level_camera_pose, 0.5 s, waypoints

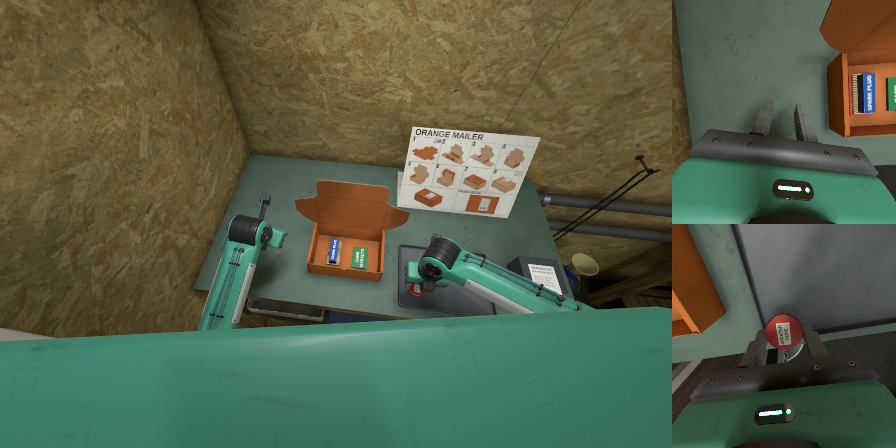R 246 775 267, 0 100 0, 99 0 -14, 52. L -193 716 413, 7 88 47, 93 12 -35, 31. Base. Head -3 58. Camera 851, 0 85 53, 100 0 0
R562694317500600500599500486052 L452679353507588547593512465031 B500500500 E500500

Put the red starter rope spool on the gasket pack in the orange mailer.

R543684332501600499599499486048 L451679353
